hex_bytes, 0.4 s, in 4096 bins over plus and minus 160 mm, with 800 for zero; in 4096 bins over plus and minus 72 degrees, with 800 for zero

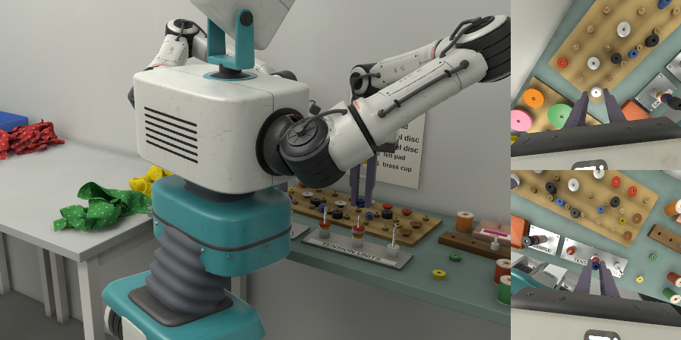R 226 475 1182, 0 100 0, 93 0 -38, 17. L 65 535 1438, 0 100 0, 23 0 -97, 37. Base. Camera 585, 0 33 95, 100 0 0

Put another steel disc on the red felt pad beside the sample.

7987FE8B58007FF80FEBC7FC8098E9800800800B6D800800800
